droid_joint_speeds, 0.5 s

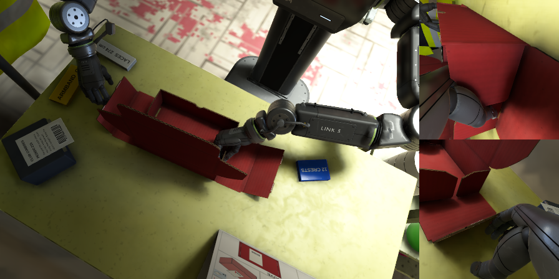R joints 98 62 -116 73 135 -48 -41, 570 -358 43, -12 18 -98, 81 59 1, 44, tips 12 11 104, 17 67 105, 3 68 105, -11 68 102, -23 69 92. L joints 80 31 -99 103 37 -42 -1, 566 4 19, 64 14 -76, -14 99 6, 0, tips 8 -34 103, 17 -43 105, 2 -43 103, -10 -42 101, -24 -41 92. Torso joints 582. Base. Camera 786 30 730, -33 -11 -94, -51 86 8

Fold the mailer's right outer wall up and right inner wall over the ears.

[-0.21, -0.02, 0.35, -0.09, 0.33, -0.25, -0.67, 0.46, 0.000, 0.000, 0.000, 0.001, 0.000, 0.002, 0.000, 0.000, 0.000, 0.000, 0.000, 0.000, 0.000, 0.000, 0.000, 0.00, 0.00, 0.00, 0.00, 0.00, 0.00, 0.00, 1.00, 0.000, 0.000, 0.000, 0.000, 0.000, 0.000, 0.000, 0.000, 0.000, 0.000, 0.000, 0.000, 0.000, 0.000, 0.000, 0.000, 0.000, 0.000, 0.000]
